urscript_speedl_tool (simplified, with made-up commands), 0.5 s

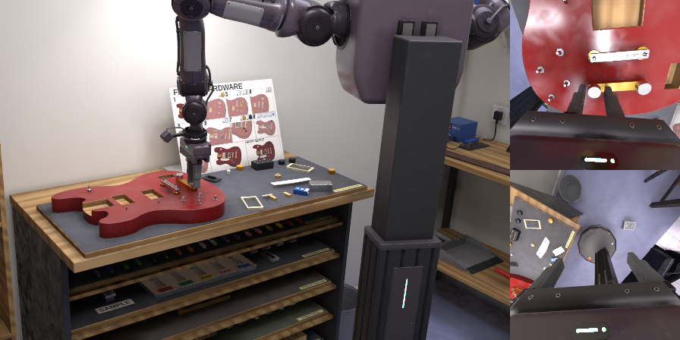R 508 275 1914, -1 100 0, 94 0 -33, 110. L -144 627 1701, 0 100 0, -46 0 89, 31. Base. Camera 714, 2 32 95, 100 -5 0

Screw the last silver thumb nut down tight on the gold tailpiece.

right: speedl(in_tool([0.000, 0.000, 0.000, 0.00, 0.00, 0.00]), a=5)
right: rq_move(0)
left: speedl(in_tool([-0.001, 0.000, -0.001, -0.01, 0.01, -1.99]), a=5)
left: rq_move(183)
set_base([0.000, 0.000, 0.000])
